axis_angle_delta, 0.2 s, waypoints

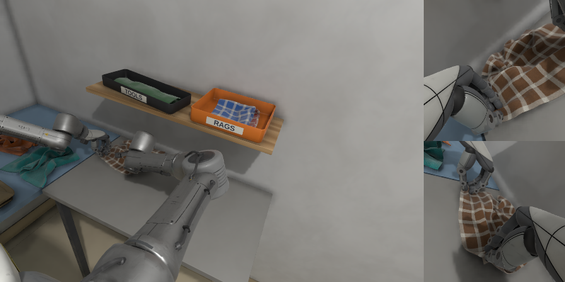R 688 163 38, 1 2 -100, 71 70 2, 0, tips 17 44 134, 25 55 136, 6 56 137, -11 51 132. L 703 364 15, 4 -3 -100, -99 16 -4, 4, tips 17 -43 132, 24 -61 134, 6 -64 134, -12 -61 132. Base. Camera 62 -352 752, 78 25 -57, 38 -91 13

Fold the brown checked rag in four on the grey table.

right position: 0.0 0.0 0.0; thumb: 0.3 2.2 -0.9; index: -0.4 -1.4 -0.6; middle: 0.0 -0.9 -0.4; ring: 0.0 0.0 0.0
left position: -0.1 0.1 -0.4; rotation: 0.19 0.97 0.15 0.2; gripper: 0.0; thumb: 0.1 -1.4 -0.5; index: -0.1 0.9 -0.3; middle: 0.0 0.5 -0.1; ring: 0.0 0.0 0.0
